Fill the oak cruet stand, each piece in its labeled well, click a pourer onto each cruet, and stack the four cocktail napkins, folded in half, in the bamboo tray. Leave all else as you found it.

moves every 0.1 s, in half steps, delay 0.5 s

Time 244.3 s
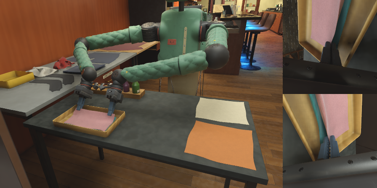C524 R407622482476577440472436429014e383554633 L453623464476576440528565571010e587550470

R503490507 L505490507
R506484511 L504484511
R508480515 L508478515
R509474520 L509474518
R509468522 L511468520498498500500
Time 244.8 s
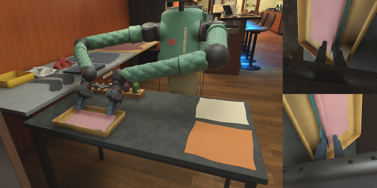C524 R407622482476577440472436429017e383554633 L453623464476577440528564571017e587550470

R509464520502500498503 L509466520502498498503
R508464515509500497500 L507464517509500497500
R506462511515500494507 L506464511515500496507e498484500
R505462507519500493500 L505464507519500493500e494486501
R503460505521500493504 L503460507522500491504
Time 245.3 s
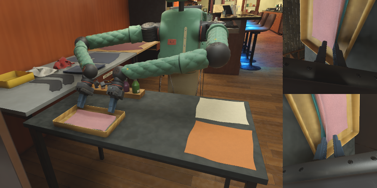C524 R408618486476577440472436429017e383552636 L455618467476577440528564571017e588548469

R503460505521500493500 L503460507522500491500
R506460503522500491504 L503460505522500491504
R505460505522500491500 L503460505522500491500
R503458505524500492504 L503460505521500493504
R505458505524500492500 L505458507521500493500
